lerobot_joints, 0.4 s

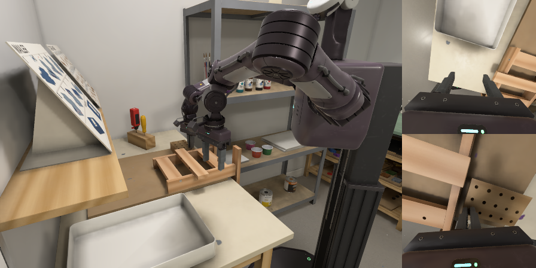R joints 99 23 -125 66 -64 20 74, 598 -211 81, 0 0 -100, 87 -49 0, 6. L joints 131 46 -125 123 -71 20 32, 407 197 218, 0 -1 -100, 77 -64 0, 66. Torso joints 740. Base. Camera 294 861 574, 21 -91 -36, -97 -22 -1
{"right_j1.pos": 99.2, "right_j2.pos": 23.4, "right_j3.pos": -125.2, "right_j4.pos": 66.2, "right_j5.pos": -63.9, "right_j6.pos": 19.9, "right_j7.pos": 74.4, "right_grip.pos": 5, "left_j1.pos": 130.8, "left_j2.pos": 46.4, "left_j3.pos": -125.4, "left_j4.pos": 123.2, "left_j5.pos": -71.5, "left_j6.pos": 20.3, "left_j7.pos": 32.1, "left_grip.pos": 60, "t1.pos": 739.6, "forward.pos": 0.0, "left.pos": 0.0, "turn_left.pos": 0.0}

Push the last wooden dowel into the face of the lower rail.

{"right_j1.pos": 103.5, "right_j2.pos": 25.7, "right_j3.pos": -123.1, "right_j4.pos": 71.7, "right_j5.pos": -67.6, "right_j6.pos": 19.6, "right_j7.pos": 76.0, "right_grip.pos": 0, "left_j1.pos": 130.9, "left_j2.pos": 46.4, "left_j3.pos": -125.4, "left_j4.pos": 123.2, "left_j5.pos": -71.5, "left_j6.pos": 20.3, "left_j7.pos": 32.1, "left_grip.pos": 60, "t1.pos": 739.6, "forward.pos": 0.2, "left.pos": -0.1, "turn_left.pos": 0.0}
